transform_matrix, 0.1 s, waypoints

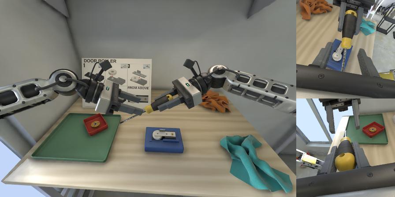R 444 -108 224, -4 92 -39, 100 6 3, 33. L 444 -31 227, 1 -88 -47, -100 -1 0, 56. Base. Head -9 34. Camera 127 -14 471, 81 -13 -57, -16 -99 0
right matrix: -0.048 0.998 -0.042 0.444 0.391 0.058 0.919 -0.108 0.919 0.027 -0.393 0.224; gripper: 0.033
left matrix: 0.008 -1.000 0.009 0.444 -0.470 -0.012 -0.882 -0.031 0.883 0.003 -0.470 0.227; gripper: 0.056
base: 0.000 0.000 0.000
head: -0.164 0.601

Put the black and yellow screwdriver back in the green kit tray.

right matrix: -0.012 1.000 -0.022 0.444 0.327 0.024 0.945 -0.105 0.945 0.004 -0.328 0.223; gripper: 0.023
left matrix: 0.004 -1.000 0.002 0.443 -0.475 -0.004 -0.880 -0.031 0.880 0.003 -0.475 0.228
head: -0.161 0.601
